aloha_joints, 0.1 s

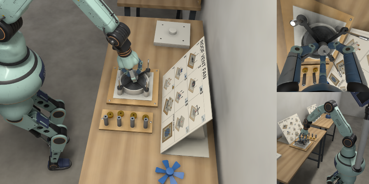R joints 27 29 103 20 30 -10, 494 -222 82, 24 1 -97, 82 -54 20, 29, tips 0 -22 146, 21 12 146, -20 11 146. Torso joints 290. Base. Camera 302 -1131 1071, 15 62 -77, 98 -22 1
[0.469, 0.512, 1.798, 0.346, 0.531, -0.171, 0.21, 0.000, -0.022, 0.146, 0.021, 0.012, 0.146, -0.020, 0.011, 0.146, 0.290, 0.000, 0.000, 0.000]

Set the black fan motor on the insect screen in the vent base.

[0.468, 0.518, 1.803, 0.353, 0.519, -0.178, 0.10, 0.000, -0.002, 0.136, -0.006, -0.002, 0.130, 0.007, -0.002, 0.130, 0.290, 0.000, 0.000, 0.000]
